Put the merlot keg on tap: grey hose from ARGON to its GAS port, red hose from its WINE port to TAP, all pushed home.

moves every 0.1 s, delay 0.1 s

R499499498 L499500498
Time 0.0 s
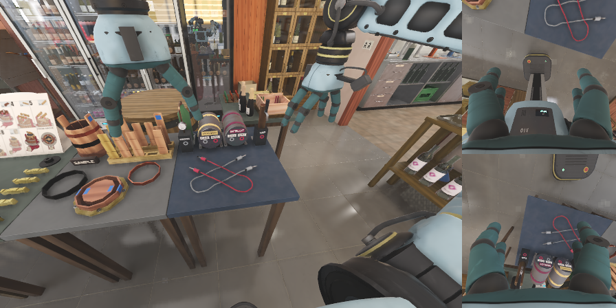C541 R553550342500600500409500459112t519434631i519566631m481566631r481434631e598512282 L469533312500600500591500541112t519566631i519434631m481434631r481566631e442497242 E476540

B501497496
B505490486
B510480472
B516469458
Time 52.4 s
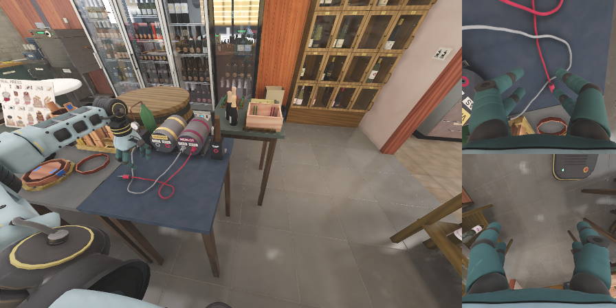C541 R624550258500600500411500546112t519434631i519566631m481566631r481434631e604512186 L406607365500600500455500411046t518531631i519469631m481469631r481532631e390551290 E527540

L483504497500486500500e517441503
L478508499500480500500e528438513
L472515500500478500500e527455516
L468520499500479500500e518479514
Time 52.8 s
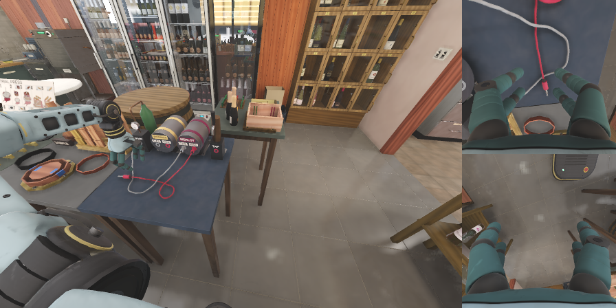C541 R624550258500600500411500546112t519434631i519566631m481566631r481434631e605512186 L400609364501600500470500404046t518531631i519469631m481469631r481532631e394534290 E527540

L471519498501486500500e507497509
L478516497e500505504
L487510497
L494505498500499501500
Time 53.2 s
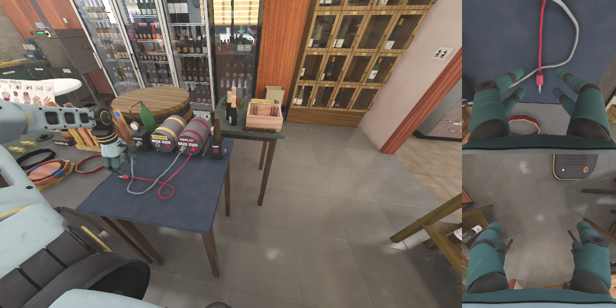C541 R624550258500600500411500546112t519434631i519566631m481566631r481434631e604512185 L391615364501600500490500401046t518531631i519469631m481469631r481532631e398530294 E527540

hold
L500499499
hold
hold
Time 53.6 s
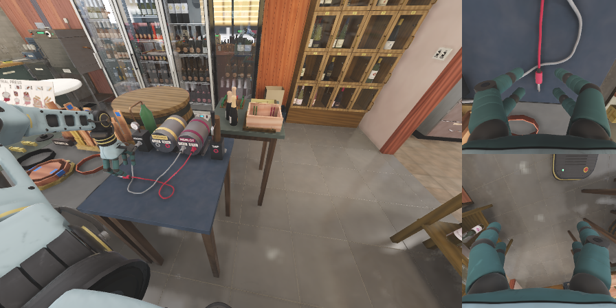C541 R624551258500600500411500546112t519434631i519566631m481566631r481434631e604512186 L389617364500600500490500400046t518531631i519469631m481469631r481532631e398531294 E527540

L501507498t500495500i500505500m500505500r500495500
L502515499
L503523499500499500500t500495500i500505500m500505500r500495500
L503526499t500495500i500505500m500505500r500495500e502510509
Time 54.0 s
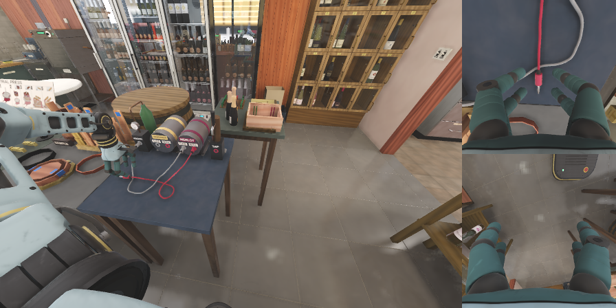C541 R624550258500600500411500546112t519434631i519566631m481566631r481434631e604512186 L389620364500600500490500400038t518527631i519472631m481472631r481528631e398531295 E527540

L502525499t500495500i500505500m500505500r500495500e503508509
L501521499t500495500i500506500m500505500r500495500e503507508
L501516499t500495500i500505500m500505500r500495500e501507506
L500510498t500495500i500505500m500505500r500495500
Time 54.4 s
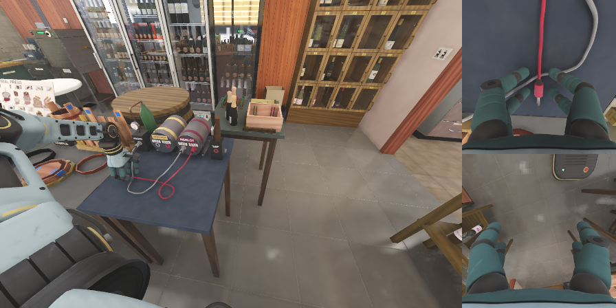C541 R624551258500600500411500546112t519434631i519566631m481566631r481434631e604512186 L390628364500600500491500400027t518521631i519478631m481478631r481523631e398535297 E527540

L500505499t500495500i500505500m500505500r500495500
Lt500495500i500505500m500505500r500495500
Lt500495500i500505500m500505500r500495500
Lt500495500i500506500m500505500r500495500
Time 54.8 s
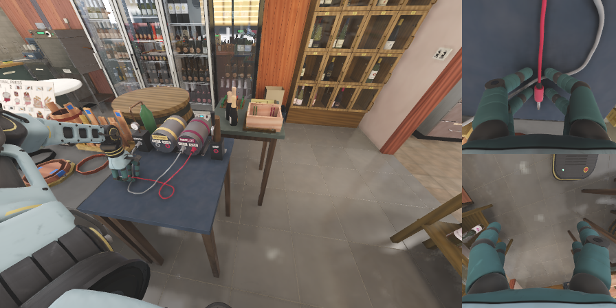C541 R624551258500600500411500546112t519434631i519566631m481566631r481434631e604512186 L390630364500600500491500400016t518515631i519483631m481483631r481517631e398536298 E527540

Lt500495500i500506500m500505500r500495500
Lt500495500i500506500m500503500r500497500
Lt500495500i500506500m500500499r500499500
Lt500495500i500506500
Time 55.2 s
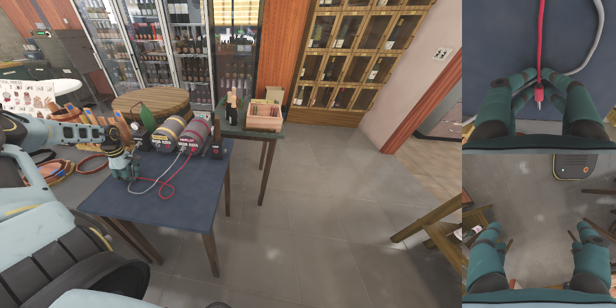C541 R624551258500600500411500546112t519434631i519566631m481566631r481434631e604512186 L390630364500600500491500400004t518509631i519489631m481485632r481515632e398536298 E527540

Lt500494499i500506499
Lt500493499i500507499m500501500r500500499
Lt500493497i500509496m500507498r500492497
Lt500484492i500524488m500521491r500477490
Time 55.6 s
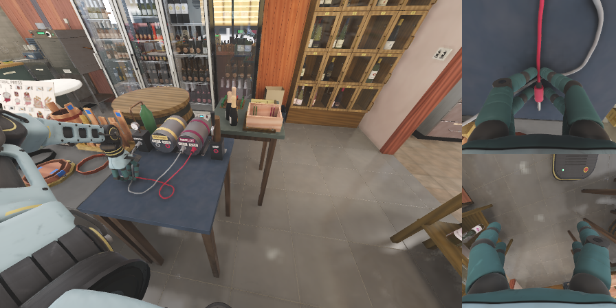C541 R624551258500600500411500546112t519434631i519566631m481566631r481434631e604512186 L390630364500600500491500400002t518508633i519490633m481485631r481515631e398536299 E527540

Lt500475485i500536476m500533481r500466480
Lt500473482i500539472m500536477r500464476
Lt500473483r500465477
hold
L500496498
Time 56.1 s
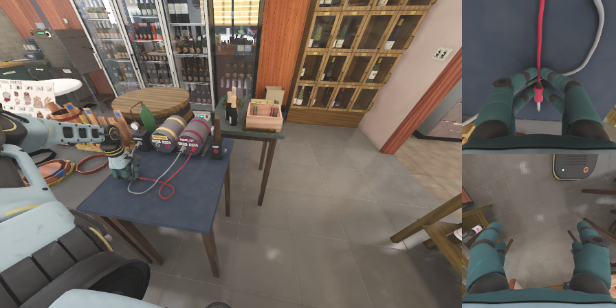C541 R624551258500600500411500546112t519434631i519566631m481566631r481434631e604512186 L390630364500600500491500400001t518508632i519491632m481487631r481512631e398536298 E527540

L501488498
L509474499501502500500
L523460500503507500500
L536456500505514499500e511464488
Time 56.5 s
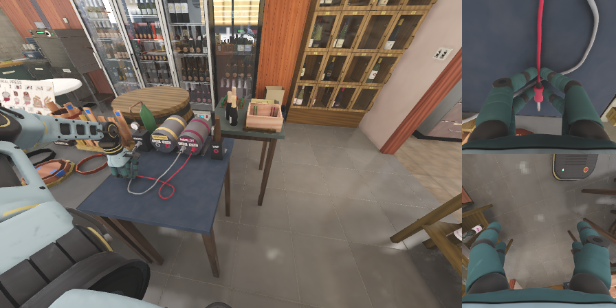C541 R624551258500600500411500546112t519434631i519566631m481566631r481434631e605512185 L392625364500600501490501400001t518508632i519491632m481487631r481512631e399534297 E527540

L544462500507521498500
L547474499509526497500
L548484500510529496500
L546491500510531495500
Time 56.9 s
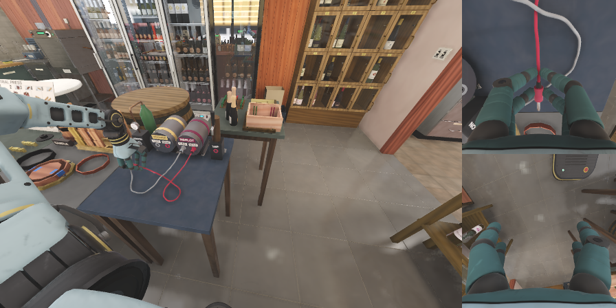C541 R624551258500600500411500546112t519434631i519566631m481566631r481434631e604512186 L406614364503600509467509406001t518508632i519491632m481487631r481512631e401523293 E527540

L544495500510531494500
L542497499509531493500
L541498499509531492500
L540498500508531491500
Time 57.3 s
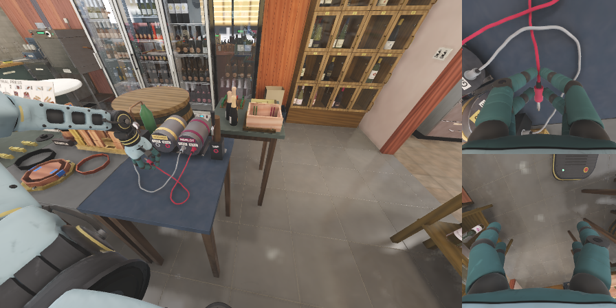C541 R624551258500600500411500546112t519434631i519566631m481566631r481434631e604512186 L421612365514598517437522426001t518508632i519491632m481487631r481512631e400522289 E527540

L540498500508531490500
L540498500507531490500
L541498500506531489500
L541498501505531489500
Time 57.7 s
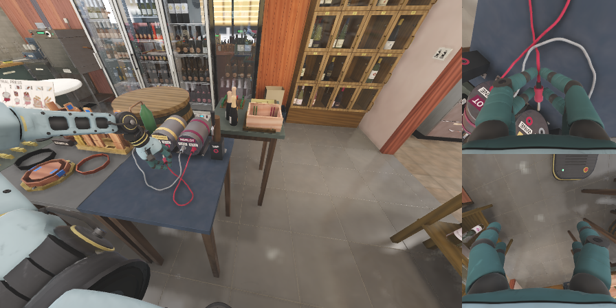C541 R624551258500600500411500546112t519434631i519566631m481566631r481434631e604512186 L435611365531593517418536455001t518508632i519491632m481487631r481512631e395529289 E527540

L543498501503531489500
L544498501502530489500e496560519
L544499501502528489500e500590519
L544500502501526489500e514608521
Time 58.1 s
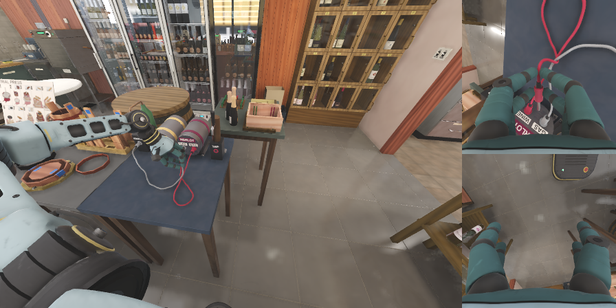C541 R624551258500600500411500546112t519434631i519566631m481566631r481434631e604512186 L450610366547588506413547488001t518508632i519491632m481487631r481512631e393543293 E527540

L548504505501523490500e532602527
L555508507500520492500
L556514508500514496500
L548516509
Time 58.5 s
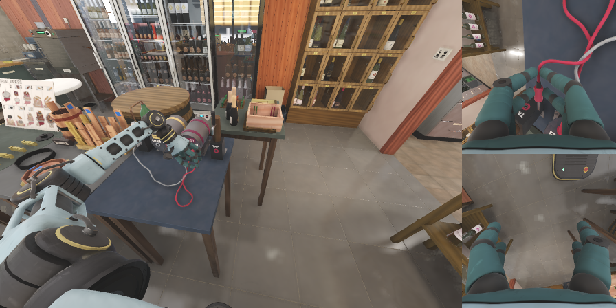C541 R624550258500600500411500546112t519434631i519566631m481566631r481434631e605512186 L467612367557582492419557511001t518508632i519491632m481487631r481512631e401575301 E527540

L532514506
L518510504
hold
hold
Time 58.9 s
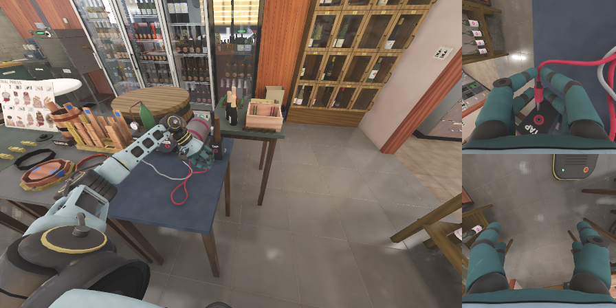C541 R624550258500600500411500546112t519434631i519566631m481566631r481434631e604512185 L477617369556582490419557514001t518508632i519491632m481487631r481512631e410583308 E527540

L501500500
hold
hold
hold
hold
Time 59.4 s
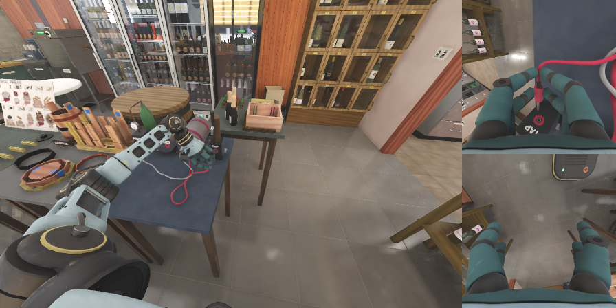C541 R624550258500600500411500546112t519434631i519566631m481566631r481434631e604512185 L478617370556582490419557514001t518508632i519491632m481487631r481512631e411583308 E527540

hold
hold
hold
L500500499
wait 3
L500499507499501500500
L500498515498503500500
L501498519
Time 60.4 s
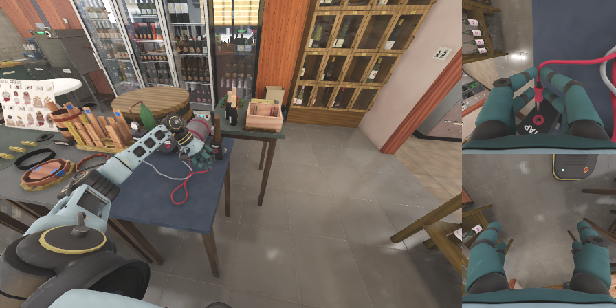C541 R624550258500600500411500546112t519434631i519566631m481566631r481434631e604512186 L478617371556582489419557514001t518508632i519491632m481487631r481512631e412583308 E527540

L503499517
L503499513
L502499510
L501498508
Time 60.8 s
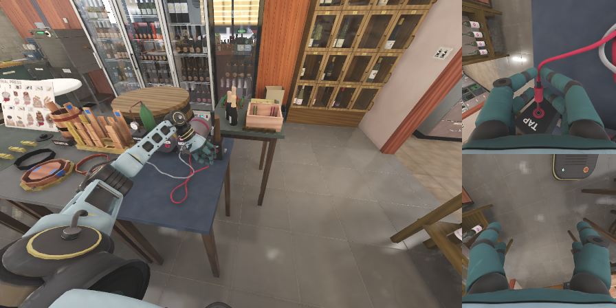C541 R624550258500600500411500546112t519434631i519566631m481566631r481434631e604512185 L478617377556582487420558515001t518508632i519491632m481487631r481512631e418583313 E527540

L501499507
L501499505500500500500
hold
hold
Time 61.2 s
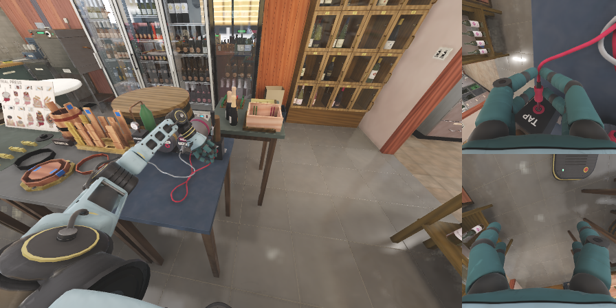C541 R624550258500600500411500546112t519434631i519566631m481566631r481434631e604512185 L479617379556582487420558515001t518508632i519491632m481487631r481512631e421583315 E527540

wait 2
L500499500
L500500504
L501500509
L502499512
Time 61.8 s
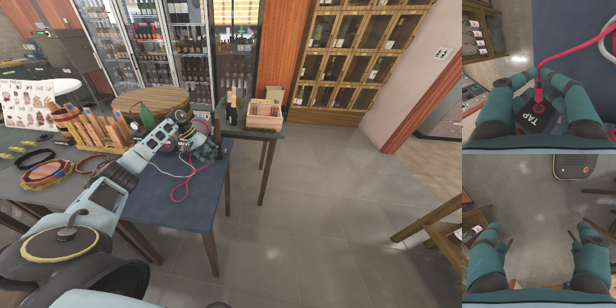C541 R624550258500600500411500546112t519434631i519566631m481566631r481434631e604512185 L479617380556582487420558515001t518508632i519491632m481487631r481512631e422582316 E527540

L503499513
L502499514
L502499513
L501499513
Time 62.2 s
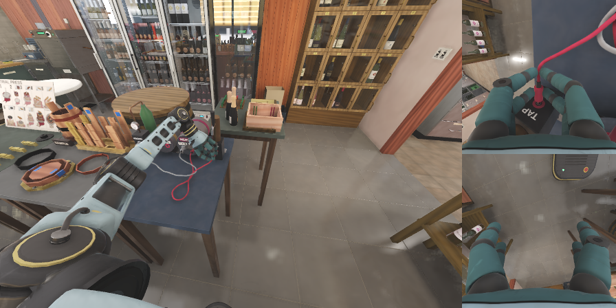C541 R624550258500600500411500546112t519434631i519566631m481566631r481434631e604512186 L479617384556582486420558515001t518508632i519491632m481487631r481512631e427581319 E527540

L501499513
hold
L500498505
hold
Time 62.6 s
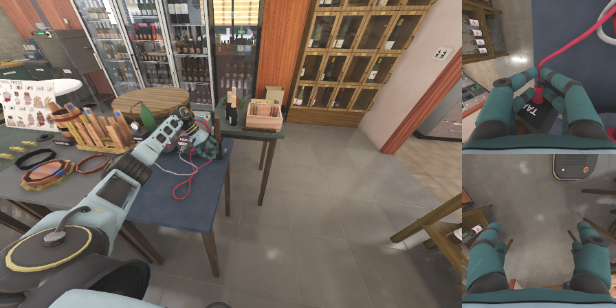C541 R624551258500600500411500546112t519434631i519566631m481566631r481434631e604512187 L480617387556582486420558515001t518508632i519491632m481487631r481512631e431579321 E527540

hold
hold
L499498501
L498498498
hold
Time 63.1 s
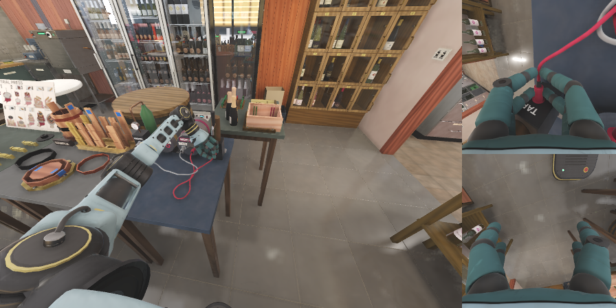C541 R624550258500600500411500546112t519434631i519566631m481566631r481434631e604512187 L480617387556582486420557515001t518508632i519491632m481487631r481512631e431579321 E527540

L499498498
hold
hold
hold
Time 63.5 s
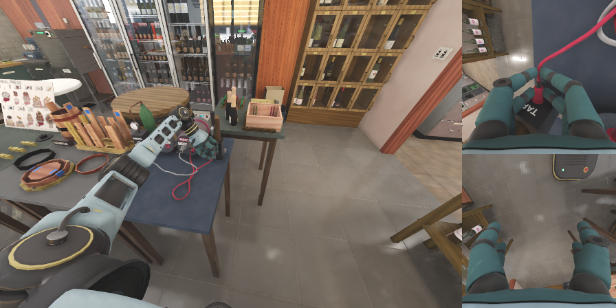C541 R624550258500600500411500546112t519434631i519566631m481566631r481434631e604512185 L480617386556582487420558515001t518508632i519491632m481487631r481512631e429580319 E527540

L499498499t500474484i500537474m500534479r500466478
L499498500t500490496i500521490m500518493r500481493
Lt500528505i500478505m500479506r500521506
L498498499t500550501i500447500m500451501r500550501
L495495493t500551500i500439497m500446498r500555498
L491490485t500536494i500458495m500461495r500540495
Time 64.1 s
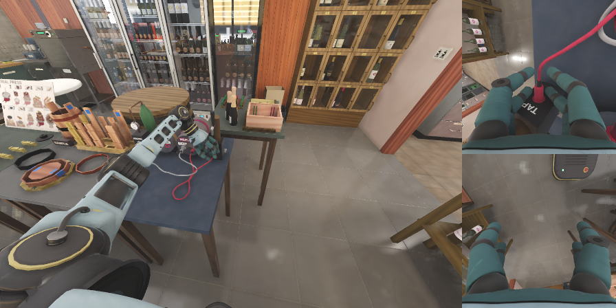C541 R623550258500600500411500546112t519434631i519566631m481566631r481434631e604512185 L480617386556582487420558515040t519531637i519475636m481471636r481528636e429580319 E527540

L482478472m500483495r500517495
L474466461i500495498m500495498r500505498
L469457455t500502499
L469454455
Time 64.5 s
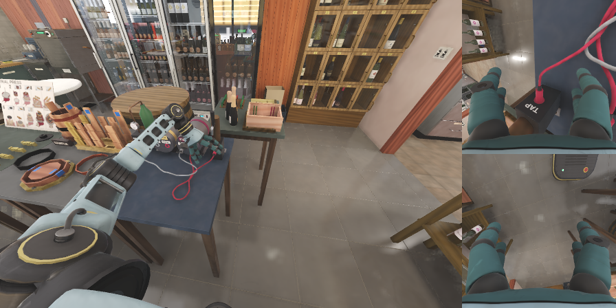C541 R623550258500600500411500546112t519434631i519566631m481566631r481434631e604512185 L475611379556582488419557515112t518566631i519434632m481434631r481566631e418580314 E527540

L473457460
L477463467e471482480
L484474477e481486486
L489483485
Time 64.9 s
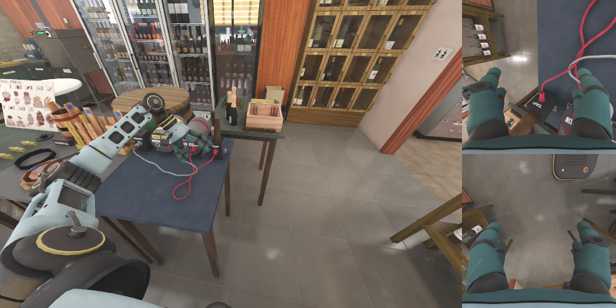C541 R624550258500600500411500546112t519434631i519566631m481566631r481434631e604512186 L466597366556582488419557515112t518566631i519434631m481434631r481566631e403573306 E527540

L494491492
hold
hold
hold
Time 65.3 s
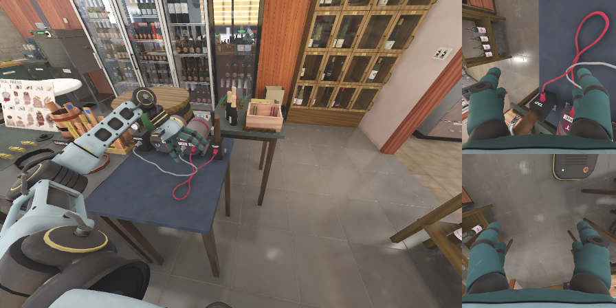C541 R624550258500600500411500546112t519434631i519566631m481566631r481434631e604512186 L463592362556582487420557515112t518566631i519434631m481434631r481566631e400571303 E527540

hold
hold
hold
hold
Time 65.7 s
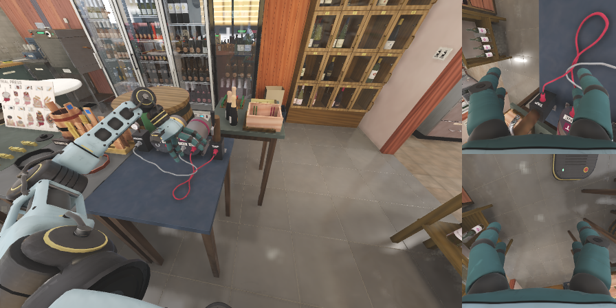C541 R624550258500600500411500546112t519434631i519566631m481566631r481434631e604512186 L463592362556582487420558515112t518566631i519434631m481434631r481566631e400571303 E527540

hold
hold
hold
hold
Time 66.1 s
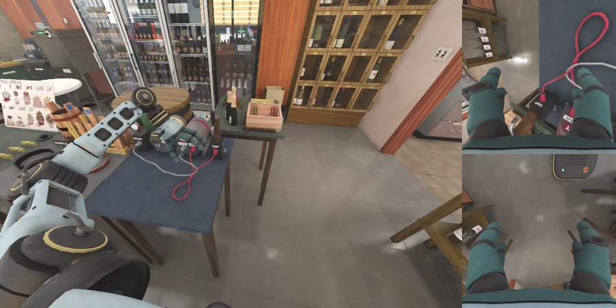C541 R624550258500600500411500546112t519434631i519566631m481566631r481434631e604512186 L463592362556582487420558515112t518566631i519434631m481434631r481566631e400571303 E527540

done
